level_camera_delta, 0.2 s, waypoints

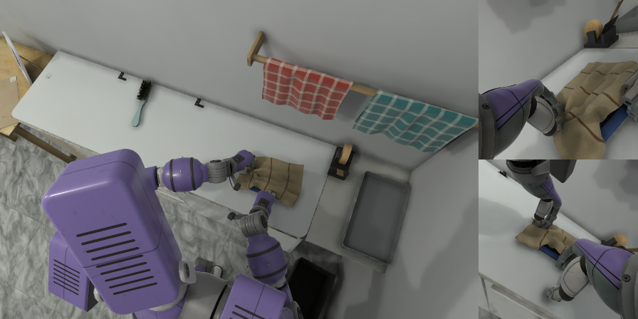R -13 1153 257, -3 100 1, 40 0 92, 45, tips 15 17 125, 21 77 125, 4 78 126, -12 78 121. L -54 1154 407, 14 99 0, -62 9 -78, 11, tips 16 -36 123, 20 -63 125, 4 -61 125, -12 -57 121. Base. Camera 1965, -8 93 36, 100 8 0

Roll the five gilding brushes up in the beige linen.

R506503497499500500501t500500500i500500500m501501500r500500500 L499504499500500500505t499505501i500500500m500500499r500500500 B500500500
